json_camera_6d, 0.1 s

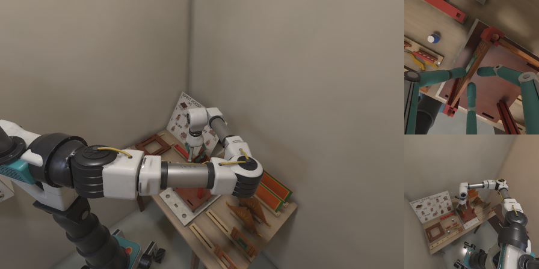R -44 134 1066, -7 70 71, 66 57 -49, 21, tips 0 -17 199, 15 8 199, -14 8 199. Base. Camera 1037, 7 -72 -69
{"arm": {"position": [-0.044, 0.134, 1.066], "rotation": [0.746, -0.434, 0.505, 0.662, 0.565, -0.493], "gripper": 0.021, "thumb": [0.000, -0.017, 0.199], "index": [0.015, 0.008, 0.199], "middle": [-0.014, 0.008, 0.199]}, "base": [0.000, 0.000, 0.000]}

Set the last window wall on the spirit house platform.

{"arm": {"position": [-0.043, 0.122, 1.055], "rotation": [0.746, -0.434, 0.505, 0.662, 0.565, -0.493], "gripper": 0.021, "thumb": [0.000, -0.017, 0.199], "index": [0.015, 0.008, 0.199], "middle": [-0.015, 0.009, 0.199]}, "base": [0.000, 0.000, 0.000]}
